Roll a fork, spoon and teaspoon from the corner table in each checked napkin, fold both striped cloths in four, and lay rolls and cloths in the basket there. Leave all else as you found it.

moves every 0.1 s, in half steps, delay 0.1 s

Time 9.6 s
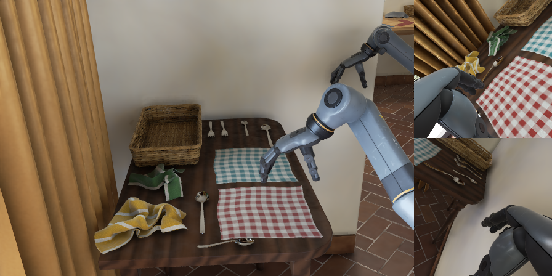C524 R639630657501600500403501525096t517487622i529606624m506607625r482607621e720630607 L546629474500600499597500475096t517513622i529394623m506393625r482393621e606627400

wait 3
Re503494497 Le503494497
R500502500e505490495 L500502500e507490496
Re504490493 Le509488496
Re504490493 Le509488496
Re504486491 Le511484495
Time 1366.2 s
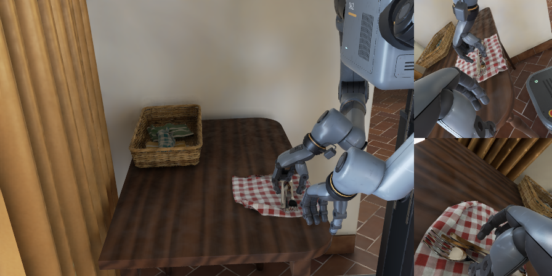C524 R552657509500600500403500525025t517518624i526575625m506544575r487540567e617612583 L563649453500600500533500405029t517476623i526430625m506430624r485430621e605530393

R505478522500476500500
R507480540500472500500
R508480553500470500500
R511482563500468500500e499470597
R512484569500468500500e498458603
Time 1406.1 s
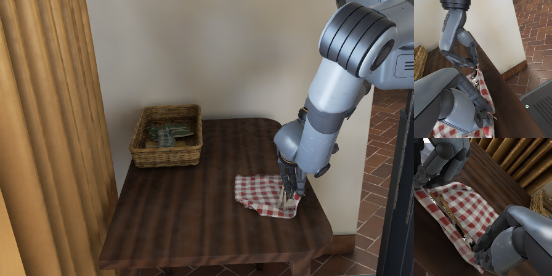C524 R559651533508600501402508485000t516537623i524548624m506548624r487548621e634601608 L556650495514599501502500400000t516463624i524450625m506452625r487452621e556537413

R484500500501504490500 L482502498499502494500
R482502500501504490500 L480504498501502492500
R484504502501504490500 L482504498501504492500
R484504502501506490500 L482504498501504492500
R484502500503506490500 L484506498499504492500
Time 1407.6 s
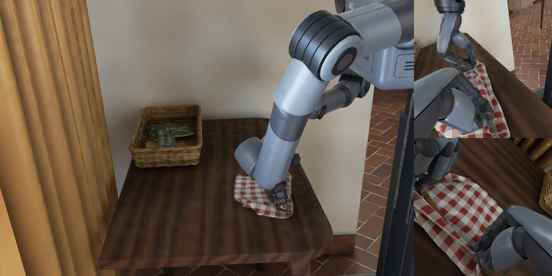C524 R549656533534594500406534500000t516537623i524548624m506548624r487548621e621609595 L544656494534594501493503400000t516463624i524450625m506452625r487452621e546542425

R494506503500502496500t504525489 L494510499
L498504498
Rm500492496
hold
R500500502
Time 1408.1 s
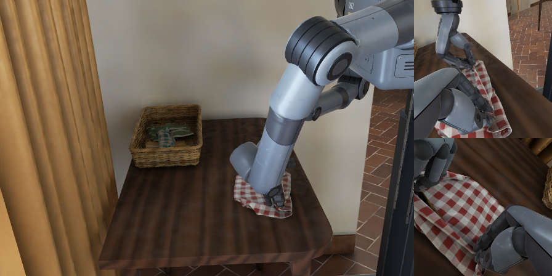C524 R548658534536593499407536501000t516538623i524549624m506548624r487548621e620610594 L543658494534594501492504400000t516463624i524449625m506452625r487452621e545543425

R498502502 L498502498e505506493
R496502502 L496504496e507510491
R496502500 Le505510493
R498504500 L498502496
R498502502
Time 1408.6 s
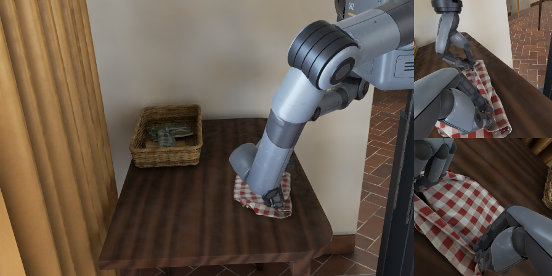C524 R547658534536593499407536501000t516538623i524549624m506548624r487548621e620610594 L542658494534594501492504400000t516463624i524449625m506452625r487452621e546545424

hold
hold
L500500498
Ri499484493m500493496
R498500502502500502500t503516493i499492496m500499498r500505500 L498500498t503480492i499509496m500502497r500495501
R494500503t502500499i501507500m500511500r499510500 Lt501498497i501494500m500489500r499490500
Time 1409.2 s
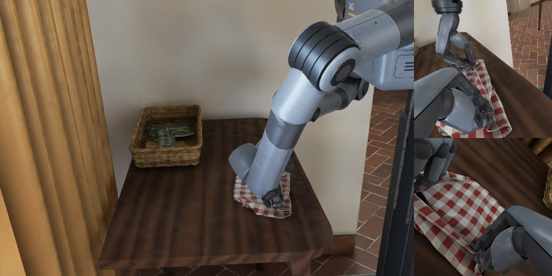C524 R547658534536593499407536501000t516538623i524549624m506548624r487548621e619610594 L542658494534594501492504400000t516463624i524449625m506451625r487452621e546545424

R492500503500500502500t501489501i501516501m500516501r498521502 L496500496t501511499i501485500m500482500r498478502
R492500501t501486501i501516501m500513500r499515500 L496498496t501515500i501484500r499485500
R492500499500500502500i501513500m500510500r499508499 L496498500t500514501i501487499m500489500r499490499
R492500499500500504500t500495500i501506499r500502499 L496498500t500506501i501495500m500496500
R492500499t500499500i500502499 Lt500501501i500499500
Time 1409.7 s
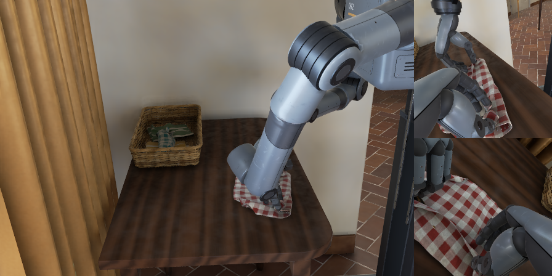C524 R545659534535594500406535502022t517527623i525566625m506565624r486567621e618611594 L541658494534594501492504400025t517474623i525432625m506433625r486433621e546545424

R492500501 L496498498
R492500501500500502500 Lt500499500
R492500499 L496500498
hold
hold
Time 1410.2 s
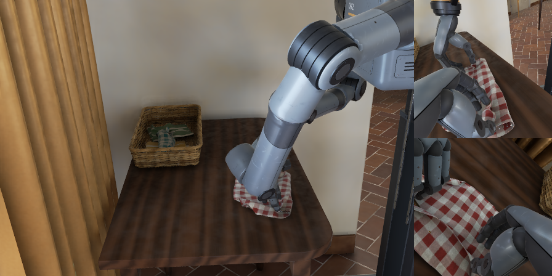C524 R543659534533594500406533502026t517526623i525568624m506568624r486567621e617611594 L540658493534594501492504400027t517475624i526431625m506431625r485431621e546545424

hold
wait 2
R488498501499498506500 L494494497498498504500
R476498503499494512500 L487488493499496508500
R476496503500492514500 L487486489497494510500
R482494502499492512500 L489486489497494510500
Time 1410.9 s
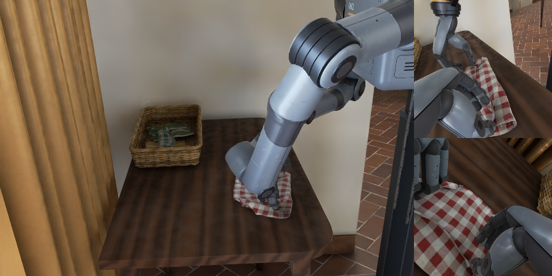C524 R539658534527596500404527499026t517526623i525568624m506568624r486567621e616610595 L538657492530595501494503400027t517475624i526431625m506431625r485431621e547542422

R484492504499488510500 L490486487497492510500
R485492506499486510500 L491484489499490510500
R487490506499486510500 L490486487499490510500
R489486505499484508500 L490486487497490510500
R491484507499484508500 L492486487497490510500
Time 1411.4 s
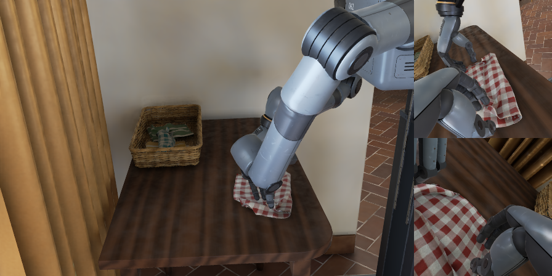C524 R535657535518598502402519489026t517526623i525568624m506568624r486567621e615609599 L535653489521598501501501400027t517475624i526431625m506431625r485431621e551539418

R493482507497484508500 L494486487497490510500
R497480508499484508500 L496486486499488510500
R499480508499486508500 L496486486499490510500
R500488504498492504500 L499492492499494506500
L500496498
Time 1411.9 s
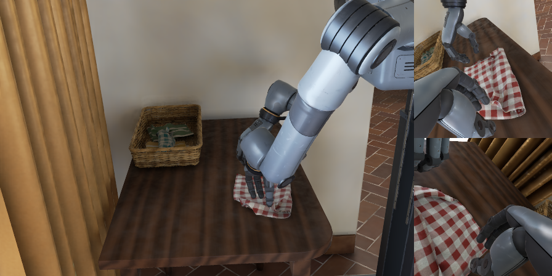C524 R533651537510599503404511474026t517526623i525568624m506568624r486567621e615607606 L533649485511599501512499401027t517475624i526431625m506431625r485431621e557535412

R498500500
hold
R498500500500498500500t500497500i500503500m500503500r500504500 L498500500
R492496503498486502500 L492500499500498502500
R485494506498474504500 L486502500500496502500
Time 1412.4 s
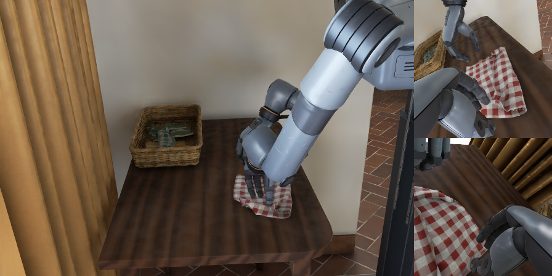C524 R533651537510599503404510472027t517525623i525569624m506569624r486568621e614607606 L532649485511599500513499401027t517475624i525431625m506431625r485431621e557535411

R481496506497470506500e470478540 L482502500498494502500
R479496506496470504500e470476540 L480502500498494502500
R481498506496470504500e472478535 L480500500500496504500
R483498506497470506500 L482500500500496504500
R487498506497468506500 L482500498500494502500
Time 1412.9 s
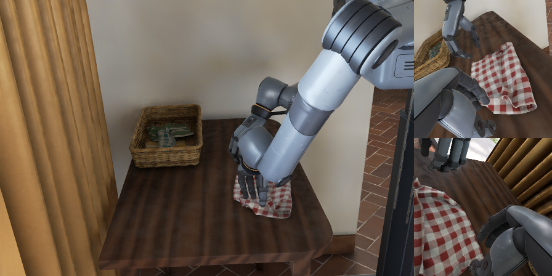C524 R527650539505600502415505447031t517523623i526571624m506571624r485571621e607601616 L527649485508600500517499401027t517475624i526431625m506431625r485431621e557536411

R486498504496468504500 L482500500500494502500
R484500504496470502500 L482502500498494504500
R486500504498470502500 L480502500498494504500
R488500501498468502500 L482502500500494502500
R488502499498468500500 L482500500500494502500
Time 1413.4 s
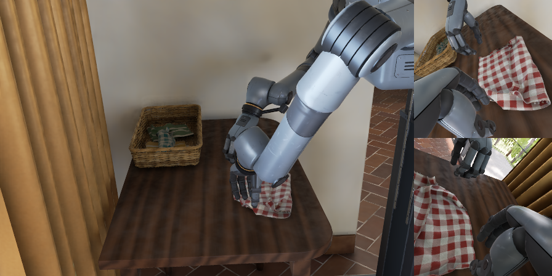C524 R523650540500600500434500425031t517523623i526571624m506571624r485571621e598594624 L522649485505600500522499403027t517475624i526431625m506431625r485431621e557537412

R486504500500468500500 L482500498500496504500
R486504500500470500500 L482500500500496504500
R486504500500470500500 L482502500498494502500
R488506497500468500500 L482502500498494502500
R492508497498468500500 L482500500500494504500
